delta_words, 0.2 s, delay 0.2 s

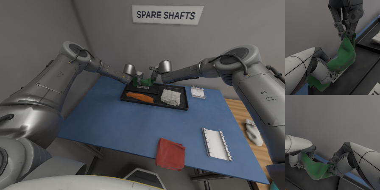R 88 494 677, -27 95 13, 12 -10 99, 0, tips 17 40 135, 26 54 136, 9 54 137, -11 51 131. L -17 564 693, 8 100 2, -43 6 -90, 1, tips 17 -38 133, 25 -58 136, 9 -53 135, -11 -58 130. Base. Head 12 46. Camera 634, 0 72 69, 100 0 0

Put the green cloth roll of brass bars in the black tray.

R left 4 down 19 away 9 tipaway 0t506543477i493478489m496485492r500501500 L left 5 down 17 away 8 tipaway 0 close 1t505462481i494526487m497510494r500503499 B500500500
